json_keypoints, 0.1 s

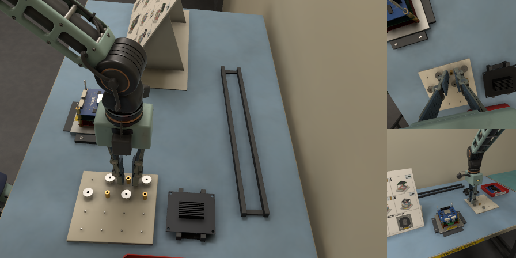R 505 -47 35, 0 0 -100, 100 0 0, 18. Base. Camera 585 -499 675, 6 68 -73, 100 1 9
{"arm": {"points": [505.7, -46.6, 155.3, 486.5, -46.5, 35.4, 524.3, -46.7, 35.3]}, "base": [0.0, 0.0, 0.000]}

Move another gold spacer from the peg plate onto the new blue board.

{"arm": {"points": [505.1, -46.8, 152.9, 486.0, -46.7, 32.9, 523.8, -46.9, 32.9]}, "base": [0.0, 0.1, 0.000]}
